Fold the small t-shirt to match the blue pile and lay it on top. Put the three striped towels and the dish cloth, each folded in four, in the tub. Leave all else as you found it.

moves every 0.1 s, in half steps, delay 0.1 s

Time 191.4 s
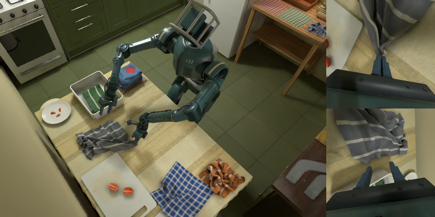C555 R406823469465586464432450447050e435773563 L457843426465589473541541582003e541757428

hold
L501500502
hold
L500500500
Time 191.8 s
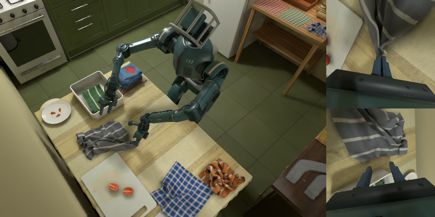C555 R406823469465586464431450447050e435773563 L458843426465590472540541582003e541757428

hold
R503500500499500498494 L502500499
R512504498499500493500 L505496491500502500500
R523510494501500486500 L512492480500506500500
R534516490503500479500 L518490472502508499500
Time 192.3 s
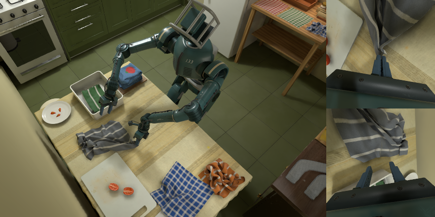C555 R407824469466587464430451447050e435773563 L459843425465590473540541582003e542756427

R539518488504500473500 L522488466502510499500e536502481
R542518488503498472500 L522486464500510500500e546510477
R544520487503498472500 L525488464500510500500
R542518488503500472500 L525488464500510500500
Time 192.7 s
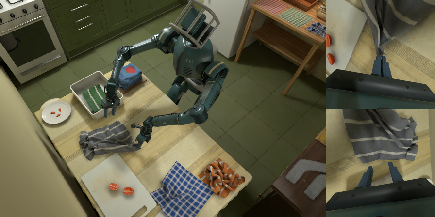C555 R413827467480592466424464446044e437775559 L462840419464590475545540579003e549757423

R542518488503500472500 L522488464502510499500
R538514489502500475500 L520488468502508499500
R532512492502498480500 L517490473500506500500
R523508494501500486500 L513494481500506500500
